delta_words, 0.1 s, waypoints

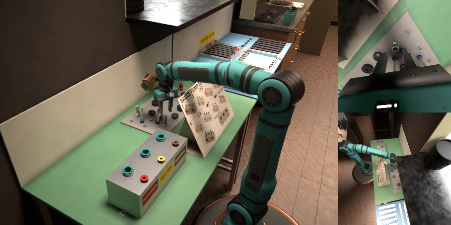R 3 764 1197, 0 100 0, -86 0 -51, 42. Base. Camera 1666, 2 54 84, 100 -3 0

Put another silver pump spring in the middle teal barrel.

R left 2 down 19 near 1 tipaway 0 B500500500
